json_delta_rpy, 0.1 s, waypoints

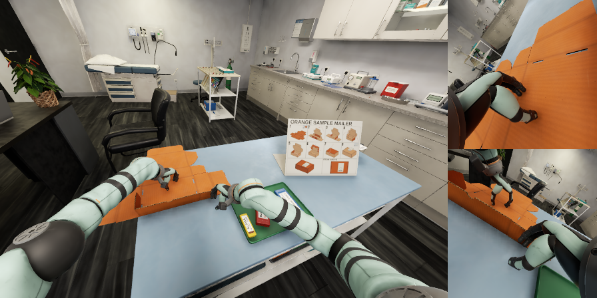R 490 -171 57, 7 34 -94, 100 -3 7, 36, tips 12 15 105, 18 64 105, 3 63 105. L 675 -25 15, 0 0 -100, -72 69 0, 44, tips 12 -11 105, 18 -68 105, 3 -67 105. Base. Head -23 26. Camera 164 -37 562, 74 -35 -58, -38 -92 6

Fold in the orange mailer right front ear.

{"right": {"position": {"x": 6.7, "y": -1.4, "z": -12.5}, "rotation": {"roll": -0.2, "pitch": 0.0, "yaw": 0.5}, "thumb": {"thumb_x": 0.5, "thumb_y": 0.4, "thumb_z": 0.1}, "index": {"index_x": 0.0, "index_y": 0.6, "index_z": 0.1}, "middle": {"middle_x": 0.0, "middle_y": -0.1, "middle_z": 0.0}}, "left": {"position": {"x": -1.9, "y": 1.8, "z": -16.2}, "rotation": {"roll": 0.1, "pitch": 0.4, "yaw": 0.9}, "grip": 0.57, "thumb": {"thumb_x": 1.9, "thumb_y": 0.5, "thumb_z": -0.4}, "index": {"index_x": -0.5, "index_y": -0.5, "index_z": -0.2}, "middle": {"middle_x": 0.4, "middle_y": -2.3, "middle_z": 0.7}}, "base": {"forward": -0.5, "left": 0.0, "turn_left": 0.0}, "head": {"pan": 0.1, "tilt": 0.0}}
